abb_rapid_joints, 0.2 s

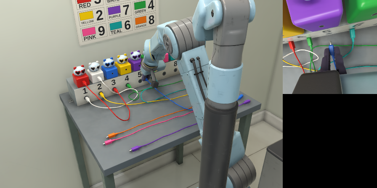R joints -10 25 -22 100 19 33 -38, 642 -50 70, 50 0 -87, 1 -100 0, 11. Torso joints 300. Base. Camera -337 468 666, 76 -39 -52, -48 -88 -5
MoveAbsJ [-10.1,25.1,-21.8,100.5,19.3,33.3,-37.7], vmax, fine, tool0;
g_MoveTo 10.8;
Set_torso [299.7];
Set_base [0.0,0.0,0.0];

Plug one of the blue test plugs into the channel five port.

MoveAbsJ [-10.1,26.4,-21.9,99.3,19.7,33.0,-37.1], vmax, fine, tool0;
g_MoveTo 0.0;
